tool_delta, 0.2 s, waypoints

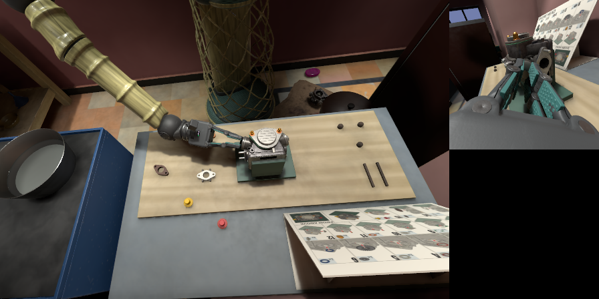R -22 566 334, 95 0 -30, -26 48 -84, 12. Camera 670, -9 87 48, 99 10 0

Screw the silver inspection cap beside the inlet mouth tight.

R500500500500500552496
